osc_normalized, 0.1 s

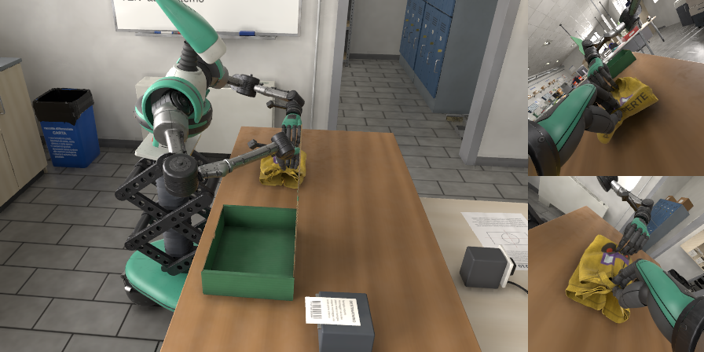R 435 -157 858, 2 23 -97, 11 97 23, 0, tips 14 52 119, 22 58 126, 4 58 127, -12 51 121, -27 52 110. L 436 14 864, -2 -43 -90, 7 90 -43, 0, tips 19 -49 120, 21 -62 127, 4 -55 125, -12 -52 122, -27 -54 110. Base. Camera 482 -1511 1597, -7 87 -49, 100 9 1

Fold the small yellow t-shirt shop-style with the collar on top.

[-0.005, 0.000, 0.032, 0.021, 0.009, -0.007, 1.00, 0.000, 0.000, 0.000, 0.000, 0.000, 0.000, 0.000, 0.000, 0.000, 0.000, 0.000, 0.000, 0.000, 0.000, 0.000, -0.006, -0.002, 0.026, 0.000, 0.000, 0.000, 1.00, 0.000, 0.000, 0.000, 0.000, 0.000, 0.000, 0.000, 0.000, 0.000, 0.000, 0.000, 0.000, 0.000, 0.000, 0.000, 0.000, 0.000, 0.000]
